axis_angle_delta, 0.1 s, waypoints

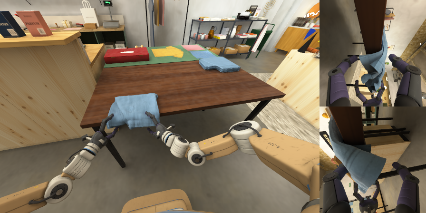R 506 -19 758, 84 51 -20, -23 0 -97, 100, tips 0 -59 146, 0 58 147. L 517 164 784, 89 -46 -5, 6 0 100, 77, tips 0 48 146, 0 -46 146. Base. Camera 115 -14 1249, 71 -13 -69, -18 -98 0

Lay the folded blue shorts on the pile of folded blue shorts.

right position: -0.1 0.0 -0.4; rotation: -0.43 0.81 0.40 0.6; gripper: 8.6; thumb: 0.0 1.4 0.1; index: 0.0 0.1 0.0
left position: 0.3 0.0 0.4; rotation: -0.06 -1.00 0.02 0.3; gripper: 7.4; thumb: 0.0 -0.3 0.0; index: 0.0 0.1 0.0
base: -0.1 0.0 0.0
